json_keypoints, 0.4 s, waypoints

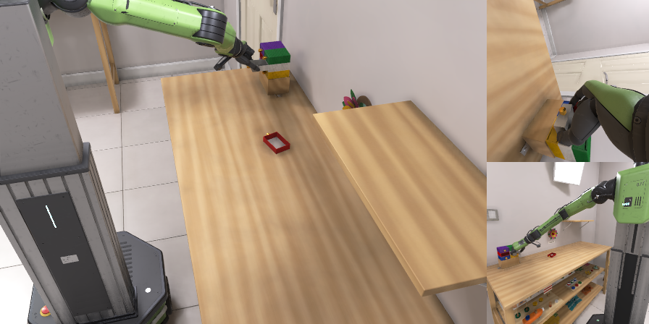R 373 -705 122, 2 -72 -70, 100 3 0, 32, tips 14 15 124, 15 79 126, 6 44 65, -10 42 58. Base. Camera -1057 -337 895, 74 -17 -65, -23 -97 -1
{"arm": {"points": [370.7, -619.2, 205.9, 347.0, -706.1, 122.4, 398.7, -704.7, 122.3], "thumb": [14.3, 15.2, 123.9], "index": [15.3, 79.3, 125.6], "middle": [6.2, 44.4, 64.9], "ring": [-10.0, 42.1, 57.6]}, "base": [0.0, 0.0, 0.000]}

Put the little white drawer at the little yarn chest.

{"arm": {"points": [368.6, -634.0, 202.1, 346.4, -723.5, 121.0, 398.1, -721.2, 120.8], "thumb": [14.5, 14.1, 123.9], "index": [15.2, 80.5, 125.6], "middle": [6.2, 44.5, 64.9], "ring": [-9.9, 41.7, 57.8]}, "base": [0.2, 0.0, 0.000]}
